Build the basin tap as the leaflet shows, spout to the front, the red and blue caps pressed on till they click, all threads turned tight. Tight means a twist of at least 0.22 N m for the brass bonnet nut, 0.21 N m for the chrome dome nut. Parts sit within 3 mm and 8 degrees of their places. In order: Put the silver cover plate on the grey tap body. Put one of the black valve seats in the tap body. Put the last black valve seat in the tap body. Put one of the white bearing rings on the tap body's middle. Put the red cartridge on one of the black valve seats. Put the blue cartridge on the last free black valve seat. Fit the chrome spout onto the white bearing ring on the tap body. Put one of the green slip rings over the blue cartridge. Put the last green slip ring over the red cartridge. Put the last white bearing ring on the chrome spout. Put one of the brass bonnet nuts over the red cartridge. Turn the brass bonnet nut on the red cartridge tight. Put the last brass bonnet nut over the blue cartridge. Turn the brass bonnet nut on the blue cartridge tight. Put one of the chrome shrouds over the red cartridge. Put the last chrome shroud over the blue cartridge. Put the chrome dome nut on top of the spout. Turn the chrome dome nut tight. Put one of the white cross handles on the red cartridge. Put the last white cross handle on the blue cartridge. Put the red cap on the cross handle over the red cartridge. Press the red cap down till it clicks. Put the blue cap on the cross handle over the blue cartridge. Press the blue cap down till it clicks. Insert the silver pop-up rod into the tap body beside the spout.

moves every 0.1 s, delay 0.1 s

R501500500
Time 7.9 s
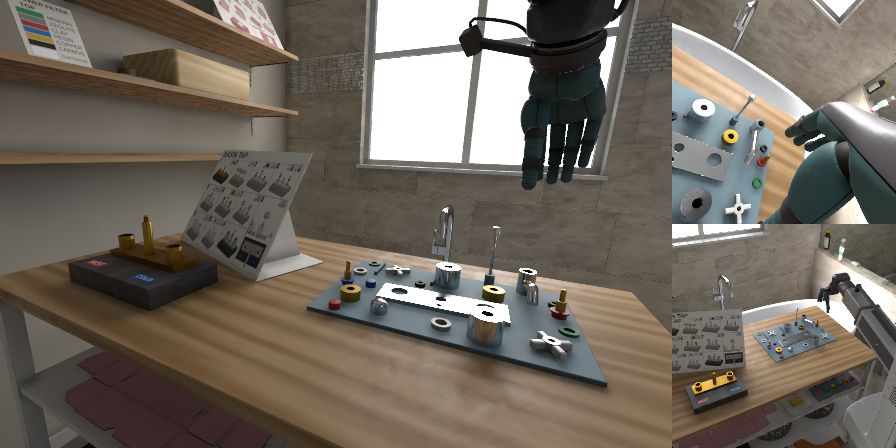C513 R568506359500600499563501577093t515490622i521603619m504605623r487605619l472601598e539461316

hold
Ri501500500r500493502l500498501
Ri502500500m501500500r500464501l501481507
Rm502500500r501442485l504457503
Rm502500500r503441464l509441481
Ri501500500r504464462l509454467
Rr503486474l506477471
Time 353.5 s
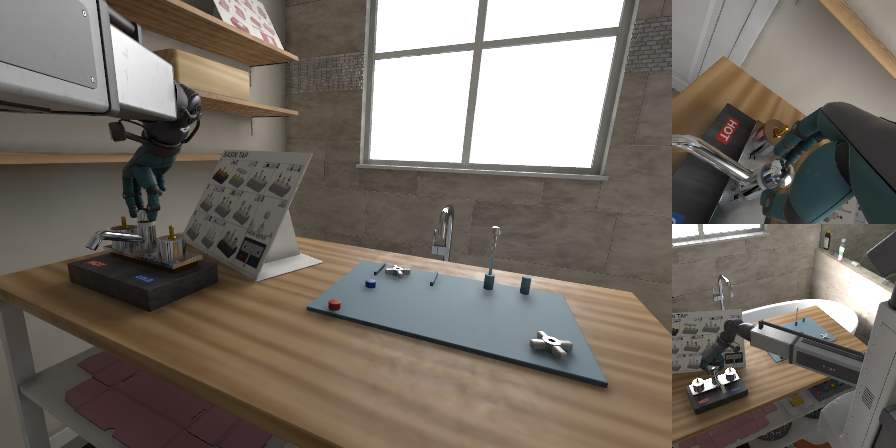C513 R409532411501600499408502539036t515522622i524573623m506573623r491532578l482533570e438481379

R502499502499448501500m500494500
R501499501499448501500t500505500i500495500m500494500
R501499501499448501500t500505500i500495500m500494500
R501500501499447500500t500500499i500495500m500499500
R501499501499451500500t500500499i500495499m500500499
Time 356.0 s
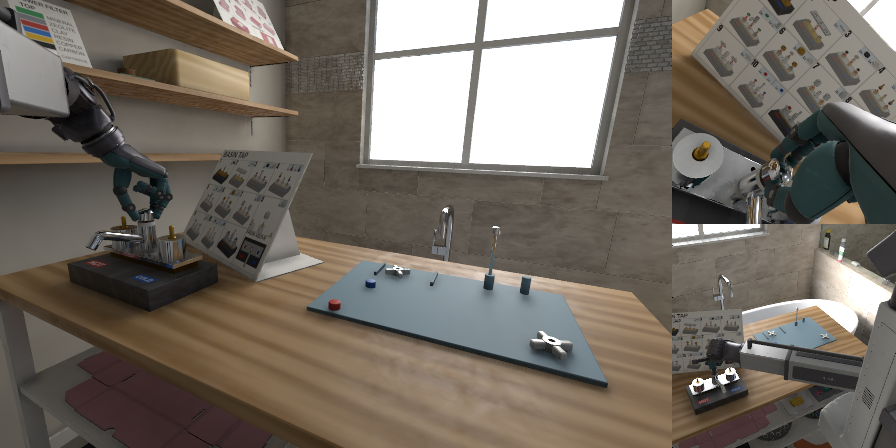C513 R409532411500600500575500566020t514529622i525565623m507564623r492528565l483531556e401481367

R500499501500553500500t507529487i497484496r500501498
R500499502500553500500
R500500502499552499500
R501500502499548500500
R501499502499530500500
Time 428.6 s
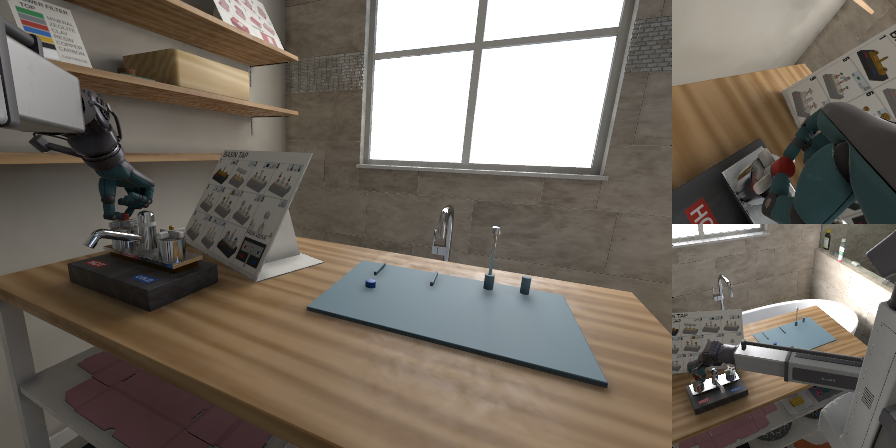C513 R393539420497600497508504600001t518532604i518563605m507533574r492529567l483531559e405486370

Rt500499500i500500499r500500499l501500500
Ri500500499r499500500l499500500
Rt500499500i500501500r499500500l499500500
Rt500498500r500501500l500500501
Rt500496501i500503500r501500500l501500500
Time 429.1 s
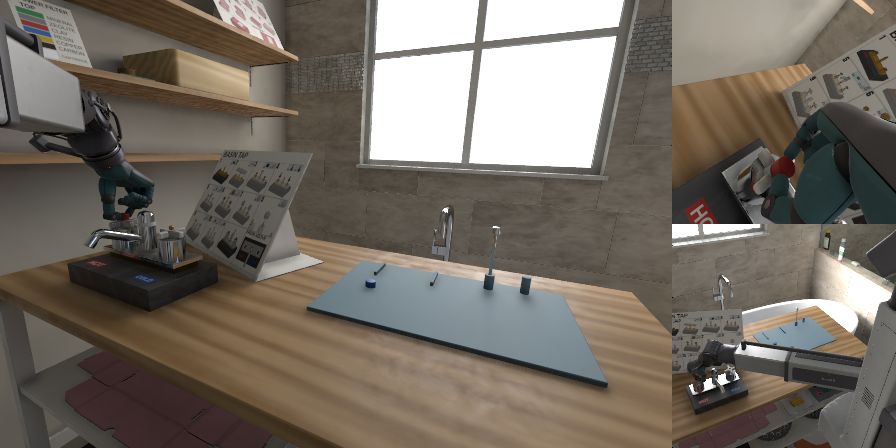C513 R393539420497600497508504600003t518530604i518565605m507532574r491529567l482531559e405486370

Rt499494500i499506500m500501504r500500503l501501502
Rt499497500i499505500m500502508r500500505l500500502
Rt500499499m499503509r499501507l500499506
R502499500m499502507r499501507l499501507
Ri500499500m500501503l500501507
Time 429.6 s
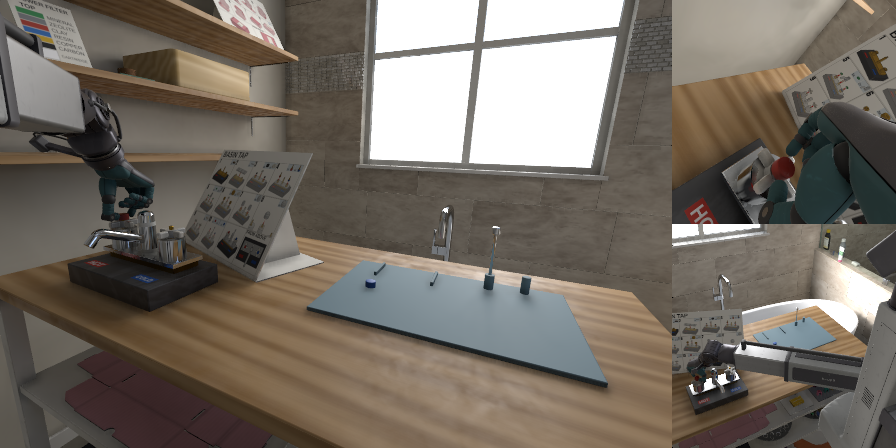C513 R393539420497600497508504600012t517525604i517570606m507534581r492530572l482531562e405486370

R501498501m500501503r500501503l500501505
R501497501l500501503
R501496500
R501493499502500499500
R501490498503500498500l500500501
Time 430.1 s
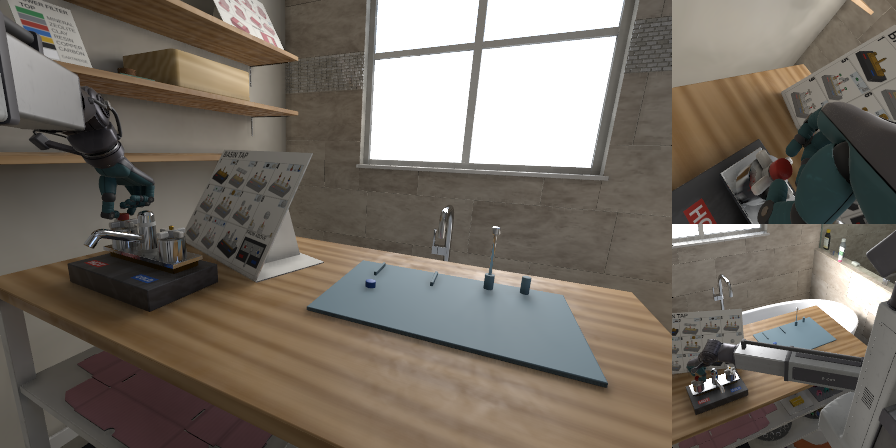C513 R393537420497600497508503600013t518525604i517570606m506536586r491531578l482532570e405485369

R501493499
R501497500
hold
Rt500503500i501496499
Rt500505500i501495499
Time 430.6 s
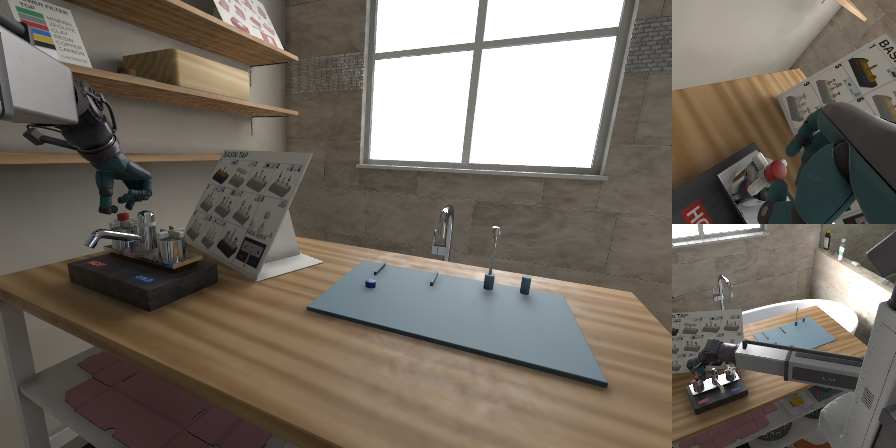C513 R393535420499600499508501600012t518525604i517570606m506536586r491531578l482532570e404484368

Ri501495499
Rt500503500i500495499
Rt500502500i500495499
Rt500502500i500496499
Rt500503500i501496499
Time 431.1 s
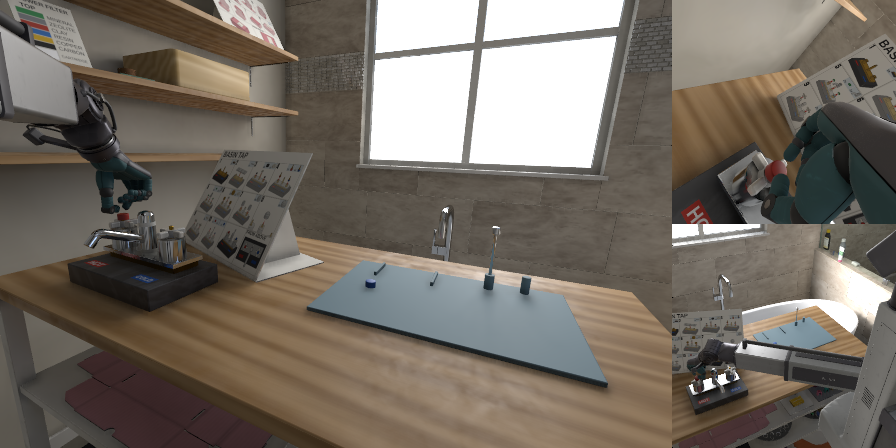C513 R393535420499600499508501600002t518532604i519561604m506536586r491531578l482532570e404483368

Rt500503500i501496499
Rt500504500i501496499
Rt500504500i500496500
Rt500504500i500496500
Rt500503500i500496499
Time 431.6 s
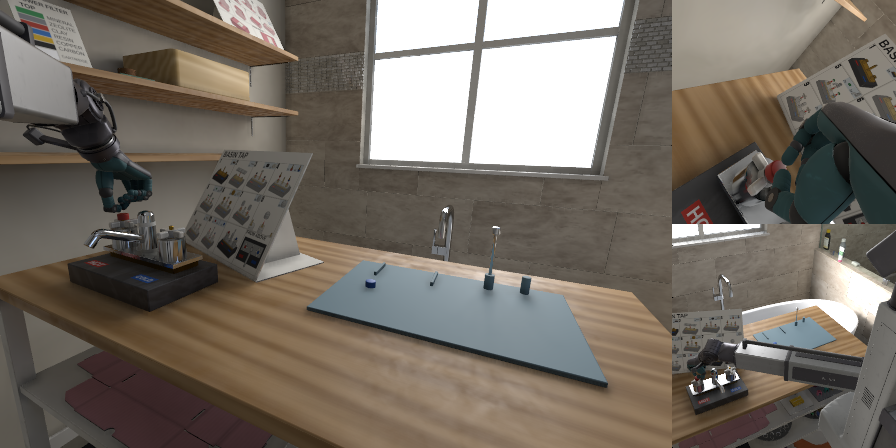C513 R393535420499600499508501600000t517537604i519555603m506536586r491531578l482532570e404483368

Rt500503500
Rt500503500
R502501500t500503500
R502504500t500503500
R501507501t500503500
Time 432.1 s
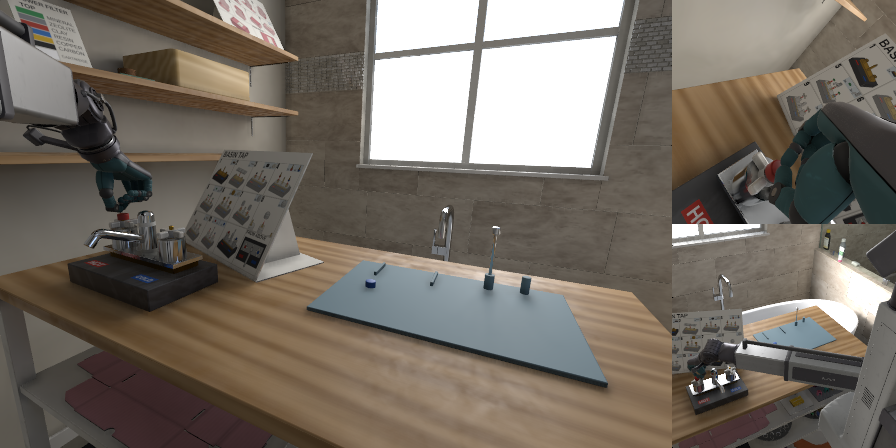C513 R393535420499600499508501600000t517541605i520553603m506536586r491531578l482532570e404484368

R501508501t500503499
R501509500t501502498i501496498r500500499
R502511500t502509493i502489492m500499497r500499496l501499497
R502513501t503516488i504484487m500498496
R501514501t504519487i504483486m500498496r500499496l502499496
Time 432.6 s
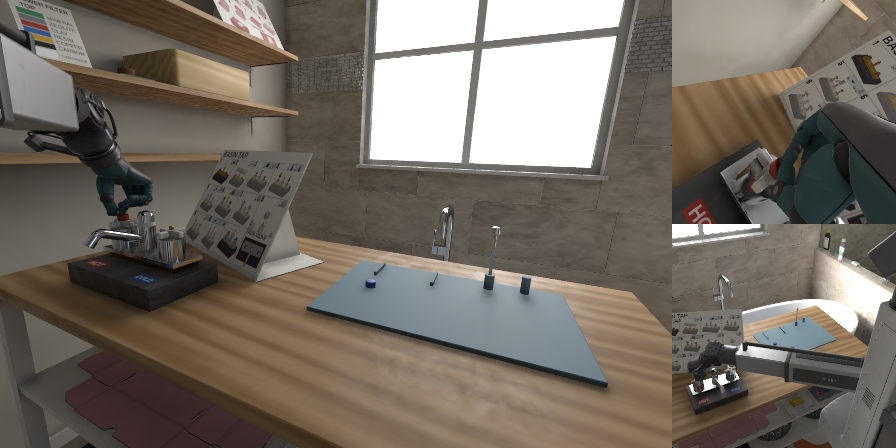C513 R393538420499600500508500600000t517542601i521551600m506535585r491531577l482532568e404486368

R501515501m500498496r500499496l502500496
Rm500498496r500499496l502500496
Ri504484488m500499496r500499496l501499496
Rm500499496r500499496l501499496
Rm500499496r500499496l500500496
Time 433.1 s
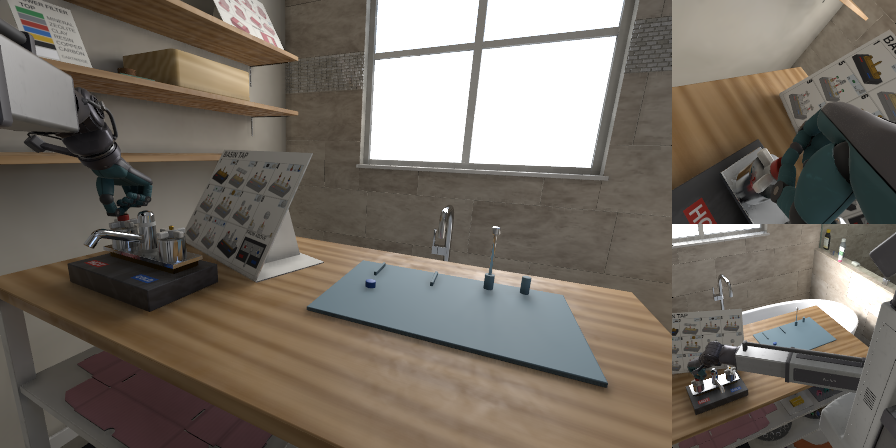C513 R393538420498600500508500600000t517542600i520551599m506533578r492529571l484530562e404487369

Rm500499496r500499496
Rm500499496r500499496l500500498
R501516501m500500497r500500496l500500498
R501518501m500500497
R501520501r500500497
R500501502500500500500t504519489m500501498r500500497
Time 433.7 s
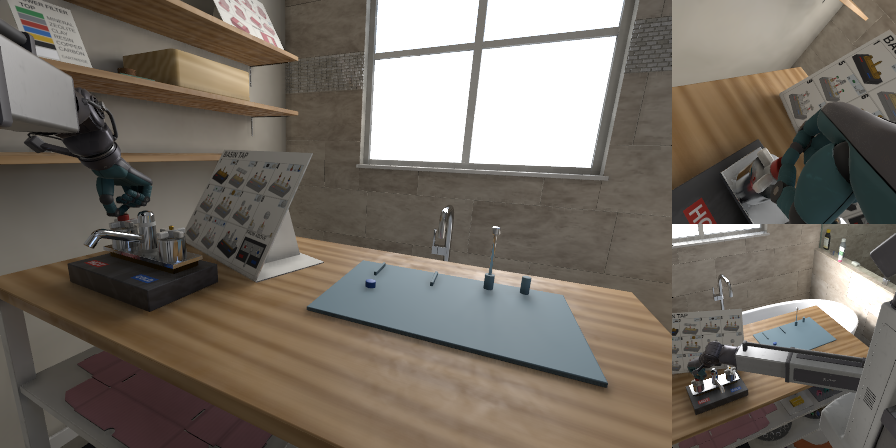C513 R393538420498600500508500600000t517542599i521551598m507532572r492528565l483531556e404487369

Rm500501498
Rt504519487i504484487r500501498
Rt504520487i504484486
Rt504520486
R501502499t504519486
R502498498t504515490i504487489m500499498r500499497l500500498
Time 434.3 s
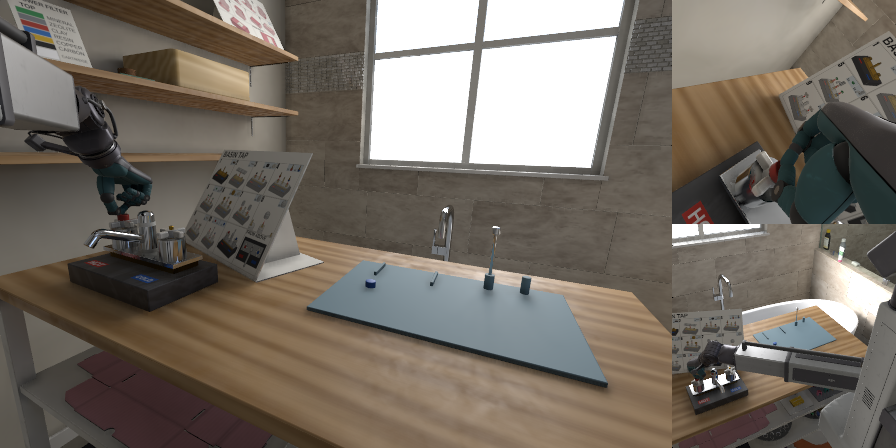C513 R392537420498600500508500600000t516543601i520551601m507533570r492529564l483531556e404486369

R506491497t503512492i503490491r500500498
R519478496500501500500t502504498i502498496m500500502r500500502l500500502
R533469496500502500500t500491502i499512502m500502511r499501510l500500509
R539466497500503500500t500481503i497521505m500503513l500501514
R541466497499503500500t499483502i495520505
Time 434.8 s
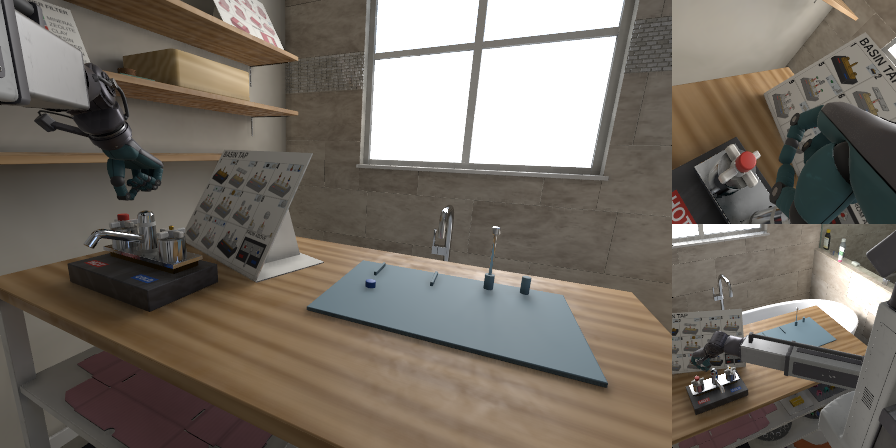C513 R404525418498600500510500599000t517534603i521562603m507533578r492529571l483530563e414476366

R541466497499503500500t500488501i497511502m499503508r500501503
R542466497500503500500t500496500i498503500m499502506r500501503l500502505
R542467497500503499500i499499500m500501504r500501503l500501502
R543469497500503499500r500501502l500501502
R547474496500503500500t501501500
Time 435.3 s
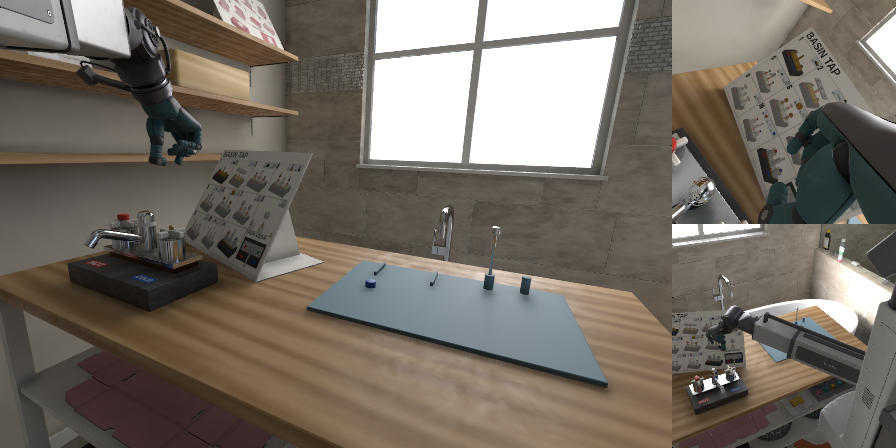C513 R426507416499600500516500599016t517523604i517572605m506536586r492531577l482532569e431460363

R550482496500503500500
R552489496500503500500l500500501
R553496495500503499500
R554499495500503499500
R555500495500503499500
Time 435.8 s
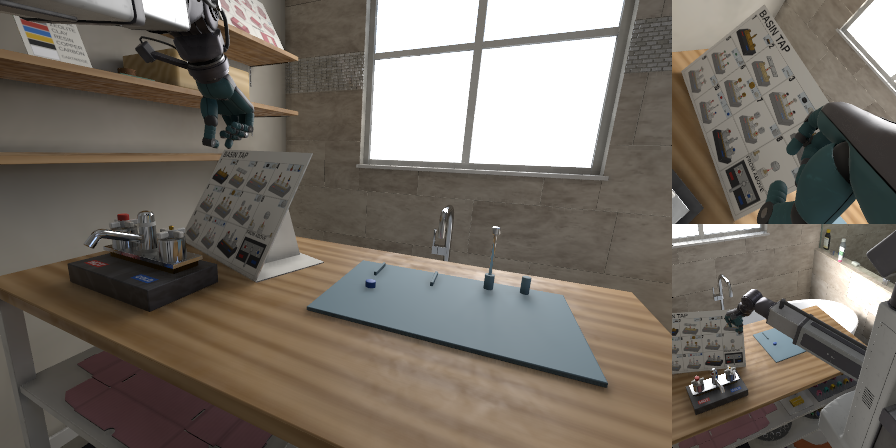C513 R451501413499600500521500598015t517524604i517572605m506536587r492531578l481532570e448456360

R554501496500503500500
R554503496499504500500
R553509495499504499500
R549517495500503499500
R544527496500503500500t500501500
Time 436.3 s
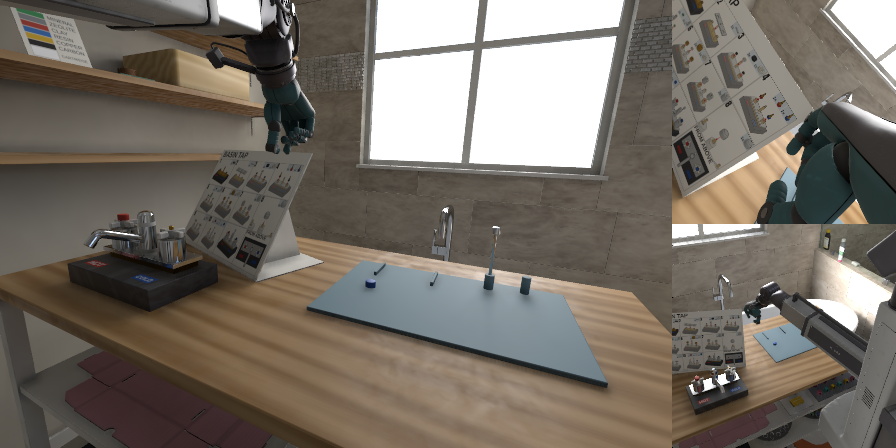C513 R482505409499600499527501596015t517524604i517572605m506536587r492531578l481532570e475459357

R540535496500503500500
R536540496500503499500
R532542497500504499500
R531543497
R532543497500503500500
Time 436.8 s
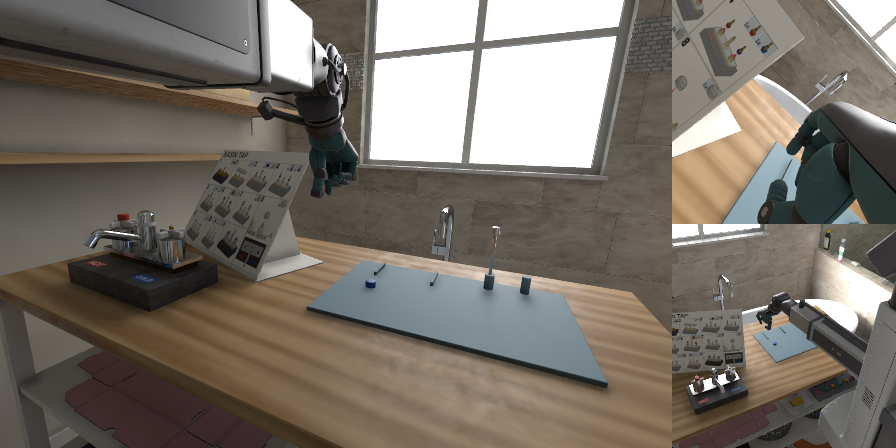C513 R501527407499600499532501595014t517525604i517572605m506536587r492531578l481532570e489477356

R531543497500504500500
R531543497500503499500
R532543496500503499500
R530543496500503500500
R523540497500502500500
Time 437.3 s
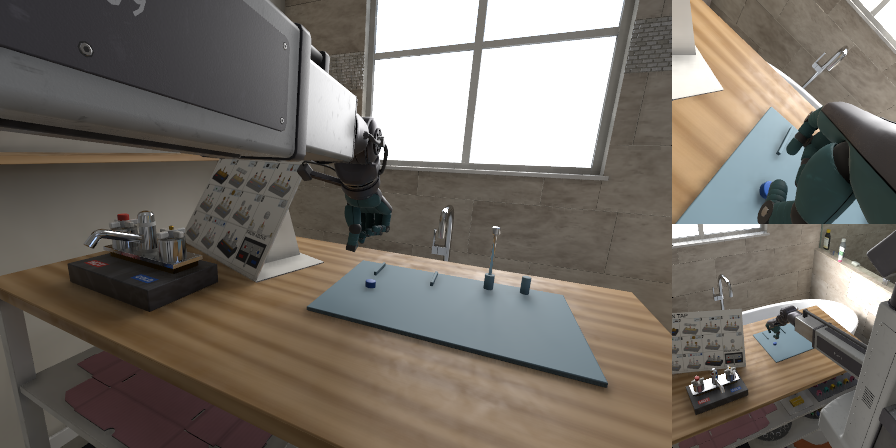C513 R518551405498600499538501593014t517525604i517572605m506536587r492531578l481532570e502497355

R516535498
R508520499500501499500
hold
R501500500
hold
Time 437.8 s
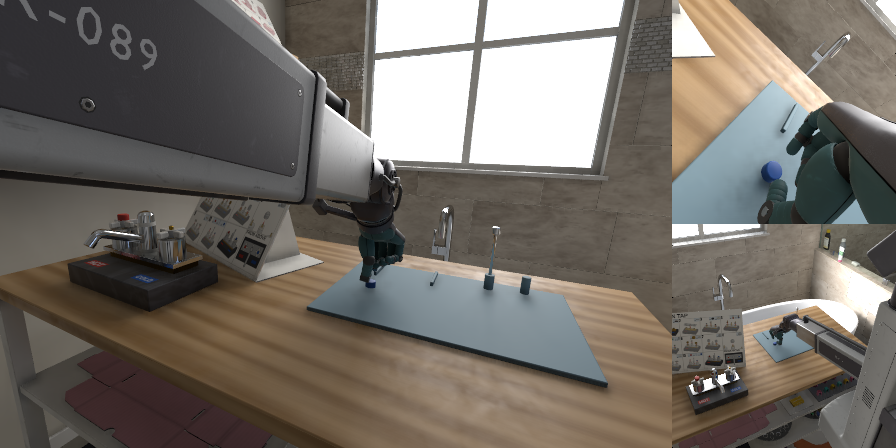C513 R522561404499600499539501592014t517525604i517572605m506536587r492531578l481532570e505505355

R501501500
R501508501
R501513501
R501512501
R501507501
R501505500
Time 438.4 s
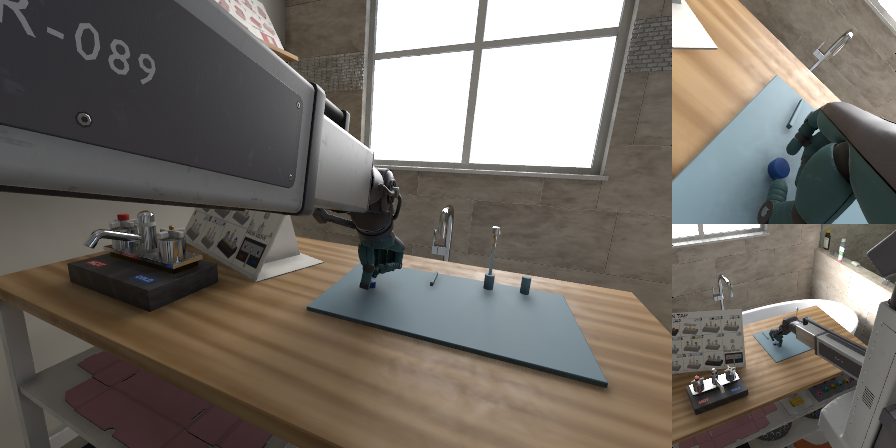C513 R522565405499600499539501592014t517525604i517572605m506536587r492531578l481532570e505509356

R500505500
hold
R501501500
Rt500501500i500499500
Rt500504500i500496500
Rt500504500
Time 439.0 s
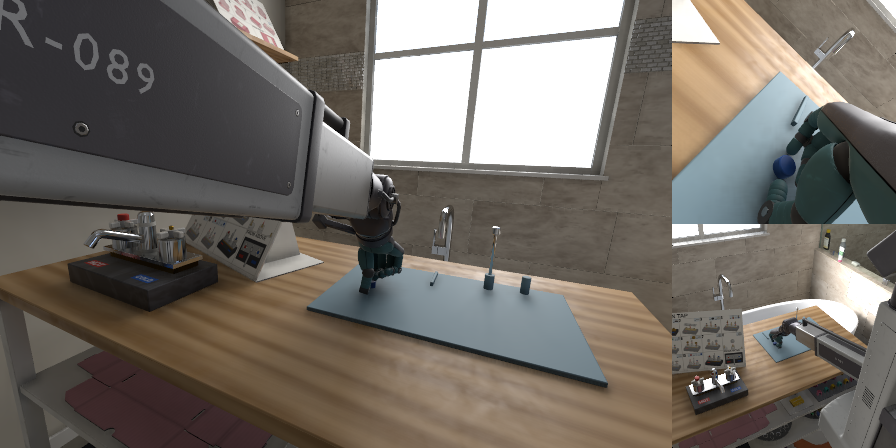C513 R522567405499600499539501592013t517526604i517571605m506536587r492531578l481532570e505510356

Ri500496500
Rt500502500i501496500
Rt500502500i501496499
Rt500502500i500496499
Rt500502500i500496499
